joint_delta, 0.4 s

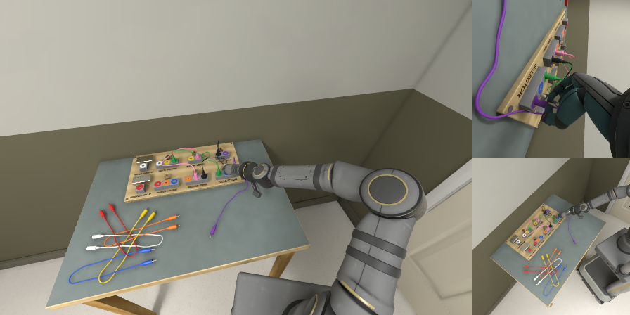R joints 32 53 64 113 10 -12 -121, 536 258 60, 74 8 -66, -4 100 7, 4, tips 12 25 90, 15 47 92, 6 38 53. Torso joints 540. Base. Camera 21 171 654, 69 10 -71, 15 -99 0

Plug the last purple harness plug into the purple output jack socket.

R441271425483671774683514t502493501i499513499m500500506 B500500500
